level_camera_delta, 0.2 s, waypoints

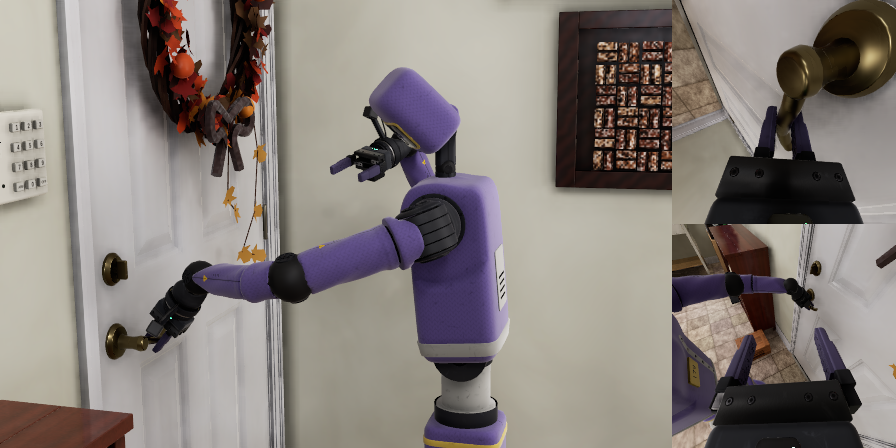R 23 242 2011, -69 27 -67, -72 -12 69, 68. L -358 540 1830, -57 76 30, -72 -64 26, 16. Camera 1446, 0 17 99, 100 2 0

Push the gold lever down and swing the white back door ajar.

R500501499500500500500 L500502498497499502484
